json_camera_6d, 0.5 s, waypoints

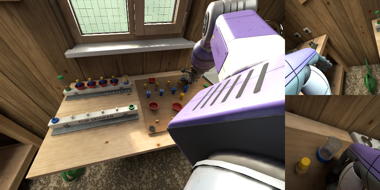R 338 -75 751, 0 72 69, 41 -63 66, 14, tips 17 25 106, 17 65 108, 6 44 73, -10 40 65. L -476 170 15, 0 72 70, 69 50 -52, 96, tips 15 12 123, 21 -106 124, 4 -106 125, -13 -107 122. Base. Head -44 44. Camera 473, 0 -72 -70
{"right": {"position": [0.338, -0.075, 0.751], "rotation": [-0.912, -0.284, 0.297, 0.411, -0.633, 0.657], "gripper": 0.014, "thumb": [0.017, 0.025, 0.106], "index": [0.017, 0.065, 0.108], "middle": [0.006, 0.044, 0.073], "ring": [-0.010, 0.040, 0.065]}, "left": {"position": [-0.476, 0.170, 0.015], "rotation": [0.721, -0.483, 0.497, 0.693, 0.500, -0.519], "gripper": 0.096, "thumb": [0.015, 0.012, 0.123], "index": [0.021, -0.106, 0.124], "middle": [0.004, -0.106, 0.125], "ring": [-0.013, -0.107, 0.122]}, "base": [0.000, 0.000, 0.000], "head": [-0.765, 0.769]}

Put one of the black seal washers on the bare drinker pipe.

{"right": {"position": [0.316, -0.102, 0.702], "rotation": [-0.930, -0.256, 0.263, 0.367, -0.648, 0.667], "gripper": 0.000, "thumb": [0.018, 0.032, 0.105], "index": [0.019, 0.057, 0.105], "middle": [0.006, 0.044, 0.067], "ring": [-0.010, 0.040, 0.059]}, "left": {"position": [-0.476, 0.170, 0.016], "rotation": [0.721, -0.483, 0.497, 0.693, 0.501, -0.519], "gripper": 0.096, "thumb": [0.015, 0.012, 0.123], "index": [0.021, -0.106, 0.124], "middle": [0.004, -0.106, 0.125], "ring": [-0.013, -0.107, 0.122]}, "base": [0.000, 0.000, 0.000], "head": [-0.764, 0.768]}
